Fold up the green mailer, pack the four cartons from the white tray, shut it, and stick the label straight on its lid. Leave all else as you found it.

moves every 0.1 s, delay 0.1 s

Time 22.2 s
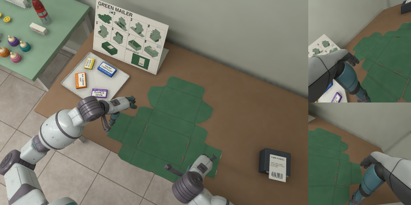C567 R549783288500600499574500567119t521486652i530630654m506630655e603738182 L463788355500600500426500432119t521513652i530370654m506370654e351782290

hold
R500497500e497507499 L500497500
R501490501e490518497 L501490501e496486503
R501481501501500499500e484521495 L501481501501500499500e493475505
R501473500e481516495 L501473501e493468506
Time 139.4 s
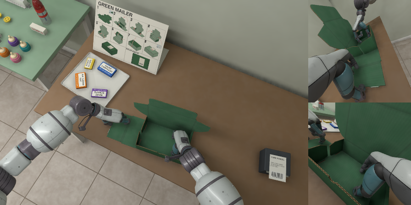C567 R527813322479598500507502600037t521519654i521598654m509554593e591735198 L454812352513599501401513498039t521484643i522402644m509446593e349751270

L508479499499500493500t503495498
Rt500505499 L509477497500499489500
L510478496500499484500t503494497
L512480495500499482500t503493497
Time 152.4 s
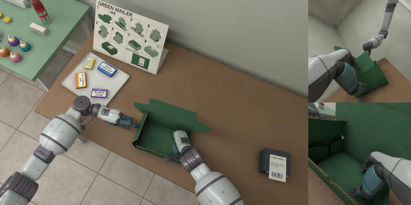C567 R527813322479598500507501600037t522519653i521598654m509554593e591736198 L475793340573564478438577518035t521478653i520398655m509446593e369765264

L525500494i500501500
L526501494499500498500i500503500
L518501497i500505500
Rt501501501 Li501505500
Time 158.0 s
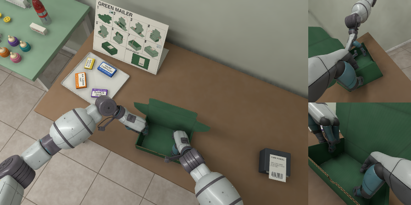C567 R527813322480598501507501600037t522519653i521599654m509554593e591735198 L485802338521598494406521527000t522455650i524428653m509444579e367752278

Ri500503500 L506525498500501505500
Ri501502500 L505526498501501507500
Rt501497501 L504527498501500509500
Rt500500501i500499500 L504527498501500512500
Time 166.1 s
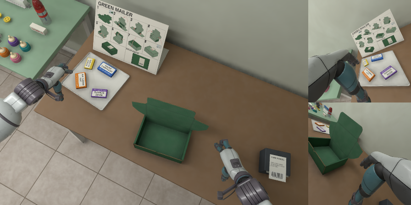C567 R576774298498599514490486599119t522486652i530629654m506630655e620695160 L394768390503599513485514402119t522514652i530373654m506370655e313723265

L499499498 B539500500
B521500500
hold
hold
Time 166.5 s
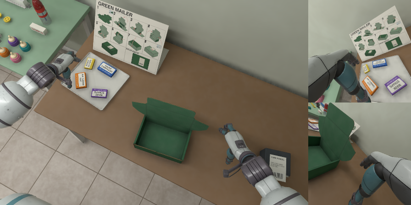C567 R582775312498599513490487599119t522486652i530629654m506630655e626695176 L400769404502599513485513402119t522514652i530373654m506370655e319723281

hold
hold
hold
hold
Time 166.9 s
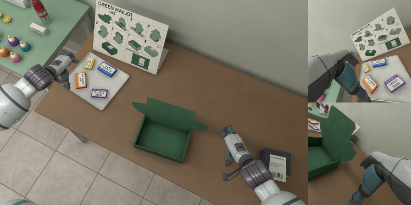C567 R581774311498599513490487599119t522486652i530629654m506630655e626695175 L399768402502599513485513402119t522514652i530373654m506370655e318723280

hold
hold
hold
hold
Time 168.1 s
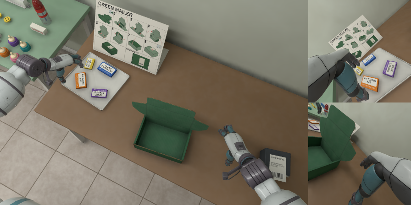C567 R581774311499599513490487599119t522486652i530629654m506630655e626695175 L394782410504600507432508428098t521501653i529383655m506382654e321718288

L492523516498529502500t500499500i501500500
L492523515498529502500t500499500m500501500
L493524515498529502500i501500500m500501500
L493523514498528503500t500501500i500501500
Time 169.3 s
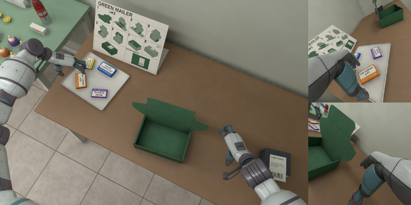C567 R581774311498599513490487599119t522486652i530629654m506630655e626695175 L389796419502600501402502481095t521499653i530384655m506385654e346728309

L517517490500501500500t500496500i500504500m500505500
L519519489t500496500i500504500m500505500
L515519492500501500500t500496500i500504500m500505500
L508520496t500496500i500504500m500505500
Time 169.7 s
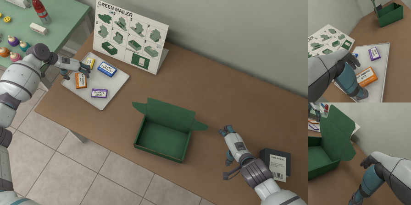C567 R581774311498599513490487599119t522486652i530629654m506630655e626695175 L396802416502600501402502482085t521495653i530389655m506390654e347731307

L502519499t500496500i500504500m500505500
L500519500t500496500i500504500m500505500
L500515500t500496500i500504500m500505500
L499508500t500496500i500505500m500505500
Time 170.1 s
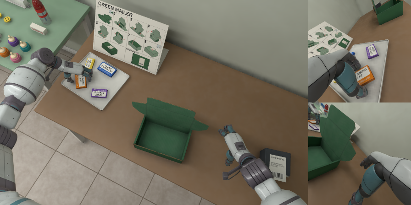C567 R581774311498599513490487599119t522486652i530629654m506630655e626694175 L397810415502600500402502482074t522490653i530395655m506397654e351734307

L499506499t500495500i500505500m500505500
Lt500495500i500505500m500505500
Lt500495500i500505500m500505500
Lt501495500i500505500m500505500
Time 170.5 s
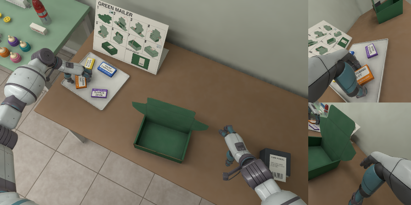C567 R581775310498599513490487599119t522486652i530629654m506630655e626695175 L396810415500600500402500482066t521488653i530400655m506404654e351734307

Lt500494500i500505500m500505500
Li500505500m500505500
Li500505500m500505500
Lt501493500i500505500m500505500
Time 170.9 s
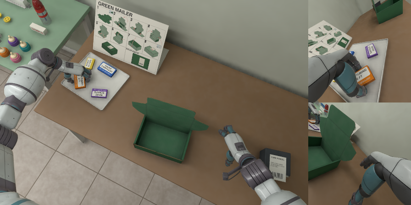C567 R581774310498599513490487599119t522486652i530629654m506630655e626695175 L396810415500600500402500482061t521488653i530404655m506410654e351734307

Li500506500m500505500
Li500506500m500501500
Lt500498500i500506500m500499500
Li500506500
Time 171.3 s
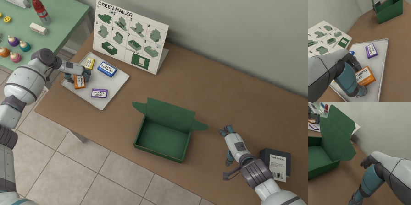C567 R581774311498599513490487599119t522486652i530629654m506630655e626695175 L397810415501600500402501482057t521488653i530410655m506411655e351734307

Li500507500
L500505500i500507499
Lt500496500i500503499m500501500
Lt501490500i500504499m500502499
Lt501486500i500506499m500504499
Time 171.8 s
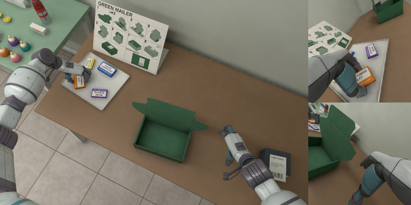C567 R581774311498599513490487599119t522486652i530629654m506630655e626695175 L397810415501600500402501482056t521488653i530413655m506412654e351734307

Lt501482499i500509498m500504499
Lt501483499
Lt501483499i500510498m500504499
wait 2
L501492500
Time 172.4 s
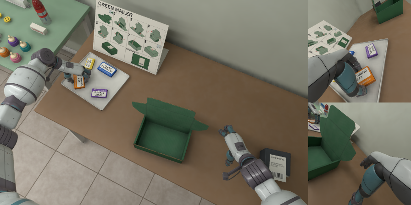C567 R581774311498599513490486599119t522486652i530629654m506630655e626695175 L397810415500600500402500482053t521487653i530414655m506413654e351734307

L501478500
L505462496500498498500
L511456487500496499500e471486487
L523467471500491499500e463489476
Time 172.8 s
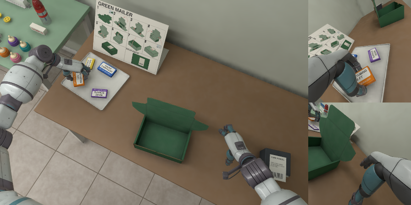C567 R581774311498599513490487599119t522486652i530629654m506630655e626694175 L399798413501600501402501480053t521486653i530414655m506413654e344731304

L534479459500486499500
L542489450499484499500
L543490450499484499500
L543490450499484499500
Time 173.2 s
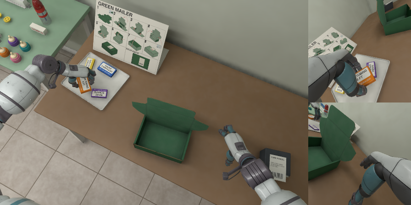C567 R581774311498599513490486599119t522486652i530629654m506630655e626694175 L412792398500600501407501463053t521486653i530414655m506413654e333728295

L543489450499484498500
L543489449499484498500
L542490450500484499500
L543490450500484499500
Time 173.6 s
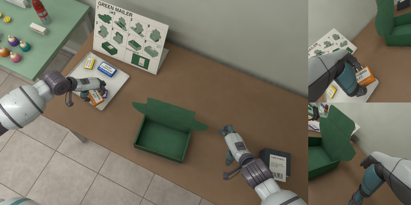C567 R581774311498599513490486599119t522486652i530629654m506630655e626694175 L431787377501600501420501440053t521486653i530414655m506413654e324726286

L543490450499484499500
L542491450499484499500
L541492451499482500500
L541494450499478501500
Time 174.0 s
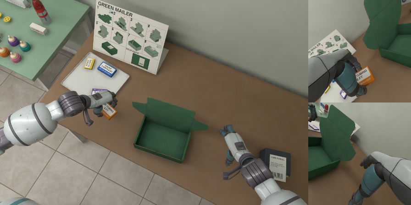C567 R581774311498599513490487599119t522486652i530629654m506630655e626695175 L448783357502600502436502423053t521486653i530414655m506413654e329737281

L541496450499475501500
L543497453499476501500
L546499457499479501500
L553500466500487501500
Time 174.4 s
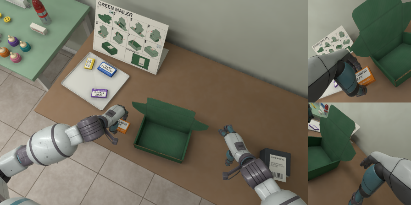C567 R581774311498599513490487599119t522486652i530629654m506630655e626695175 L465781339502600502465502407053t521486653i530414655m506413654e348759276

L559502474
L563502481
L564503481499501501500
L563503481e566518507
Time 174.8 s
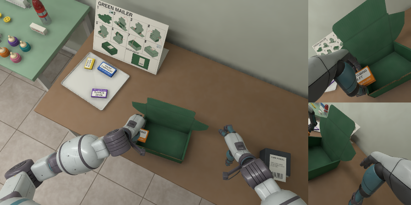C567 R581774311499599513490487599119t522486652i530629654m506630655e626695175 L486782331501600502469503405053t521486653i530414655m506413654e368769277

L562502480e563514506
L562501481e562510504
L559504482e559508500
L546517491e540505496
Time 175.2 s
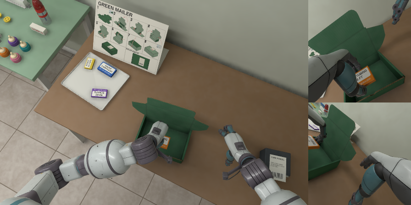C567 R581774311499599513490487599119t522486652i530629654m506630655e626695175 L514783323501600502469502405053t521486653i530414655m506413654e400776279

L529534500e518505493
L512546505t502484499i499510498e499505490
L503549504e490505488
L499544502e488504488
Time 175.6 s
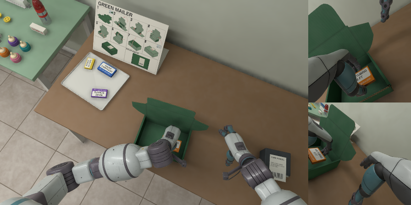C567 R581774311498599513490487599119t522486652i530629654m506630655e626695175 L522799324500600501469501405053t521486653i530413655m506413654e404778276

L498538501e490503489
L498531500e492503491
L498523501e494502494
L499511501
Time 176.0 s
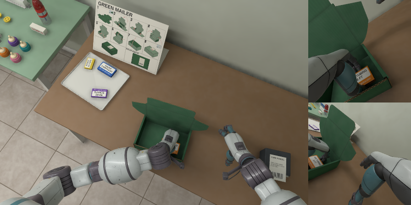C567 R581774311498599513490487599119t522486652i530629654m506630655e626695175 L522811324501600502468502405053t521486653i530413655m506413654e401779273

hold
hold
hold
hold
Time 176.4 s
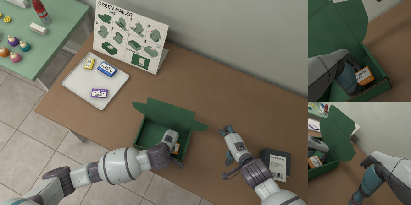C567 R581774311498599513490487599119t522486652i530629654m506630655e626695175 L522811324501600502468502405053t521486653i530413655m506413654e401779273

Lt501492500i500505499m500502500
Lt500499500i500501500m500501500
Lt500501500i500499500m500499500
L499501499t500501500i500499500
L499488498t500501500i500498500m500498500
L498472497t500501500
L499458497t500504500i500495500m500495500
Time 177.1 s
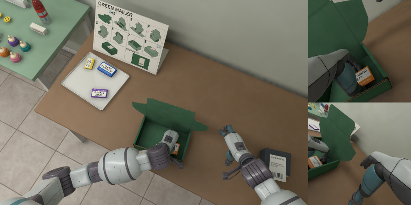C567 R581775311498599513490487599119t522486652i530629654m506630655e626695175 L522808324501600502468502405057t521489653i530411655m506411654e401779273

L498455497500500501500t500506500i500489500m500488500e510495512
L499455497t500507500i500484500m500485500e512494515
L494456498t500508500i500485500m500485500e508494514
L473467501t500509500i500487500m500487500e485495508
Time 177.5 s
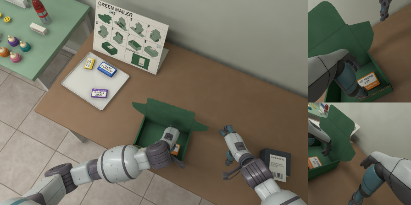C567 R581774311498599513490487599119t522486652i530629654m506630655e626695175 L521791322501600502468502405077t521495653i530398655m506398655e405777278

L449478505t500507500i500491500m500490500e458494504
L434487509t500503500e440491500
L432489512t500499500m500498500e435487499
L433494518500502500500t500498500e432482499
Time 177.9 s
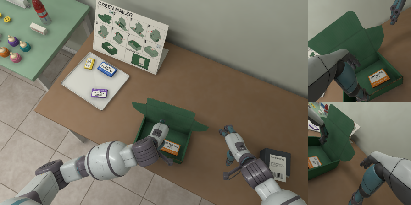C567 R581774311498599513490486599119t522486652i530629654m506630655e626694175 L502782324501600502468502405096t521503653i530387655m506386655e385774278

L436499524500503500500t500497500e429478499
L437501528500503501500t500497500e430472498
L438499529500503500500e432466497
L439500530500504500500e434462496
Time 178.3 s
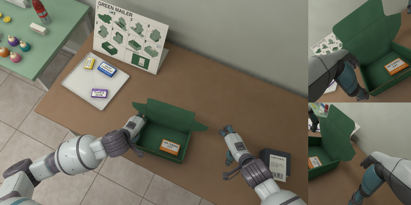C567 R581774311498599514490486599119t522486652i530629654m506630655e626694175 L476781333501600502465503406092t522499653i530387655m506386655e357763277

L442503533500504500500t500499500e439461496
L452502545501504500500e453462502
L462503555501505499500e468467509
L470506562501505499500e481474513
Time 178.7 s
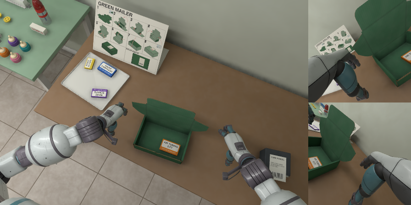C567 R581774311498599514490486599119t522486652i530629654m506630655e626694175 L454781348501600503459503409091t522498653i530387655m506386655e337748278

L474509563500504500500
L478508565501503500500
L479511565501502499500
L480513565501502499500
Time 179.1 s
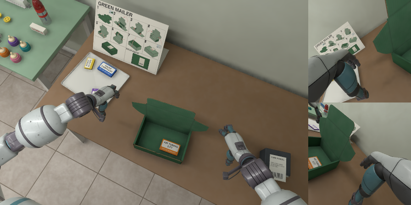C567 R581774311498599513490486599119t522486652i530629654m506630655e626694175 L445783370501600502454503411091t522498653i530387655m506386655e335743283

L481513565501503499500
L482513565502503500500
L481514565502502500500
L482513565501502500500
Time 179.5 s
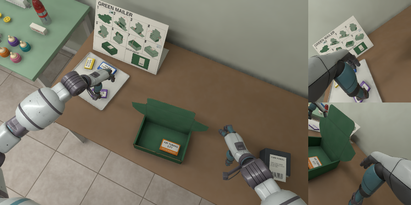C567 R581774311499599513490487599119t522486652i530629654m506630655e626695175 L435789399502600503450503413091t522498653i530387655m506386655e342740294

L482513565501503500500
L482513565502503500500
L484513560502502500500
R500500500 L490509540
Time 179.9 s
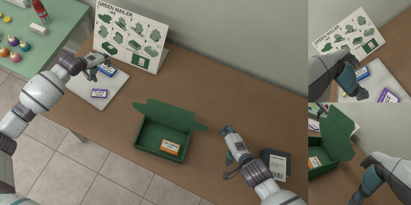C567 R581774311499599513490487599119t522486652i530629654m506630655e626695175 L427793425503600503447504415091t522498653i530387655m506386655e354739305

hold
hold
L501500498
hold
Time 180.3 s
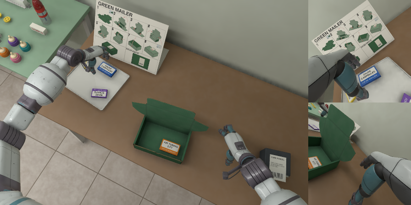C567 R581774311498599513490487599119t522486652i530629654m506630655e626695175 L426794432503600504446505416091t522498653i530387655m506386655e356738307

L505507503500502500500t500498500i500501500m500503500
L515517507500505500500t500496500i500502500m500505500
L519525509500506500500m500505500
L516527506500504500500t500496500i500503500m500505500
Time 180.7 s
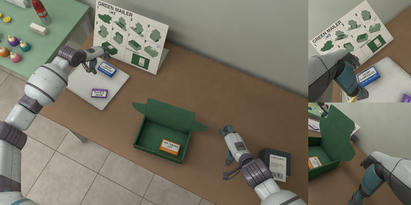C567 R581774311498599513490487599119t522486652i530629654m506630655e626695175 L429798434503600504443505418086t522495653i530388655m506390655e362740310

L508525503500502501500t500496500m500505500
L503523501i500503500m500505500
L500518500t500496500m500505500
Lt500496500i500503500m500505500
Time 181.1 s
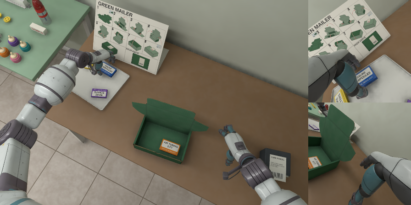C567 R581774311498599513490487599119t522486652i530629654m506630655e626695175 L432807435502600503440504420079t522492653i530390655m506395655e367742311

L500503500m500505500
L500502500t499496500i500503500m499500500
Li500503500m500499500
Lt500496500
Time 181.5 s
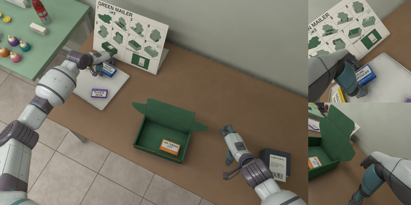C567 R581774311498599513490487599119t522486652i530629654m506630655e626695175 L432809435502600503440504420073t522489653i530393655m506399655e368742311

Lt500496500i500503500
Lt500496500i500503500
Lt500495500i500498500
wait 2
Lt500496500
Lt500496500i500498500
Lt500496500
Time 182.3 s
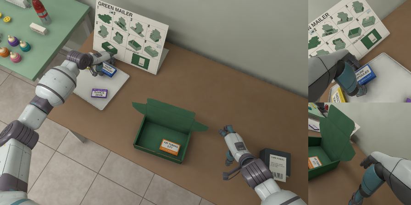C567 R581774311498599513490487599119t522486652i530629654m506630655e626695175 L432809435502600503440504420069t521485653i530392655m506397655e367742311

Lt500496500
Lt500496500i500498500
hold
Lt500496500i500498500
Li500498500
hold
Lt500496500i500498500
Li500498500
hold
Li500497500
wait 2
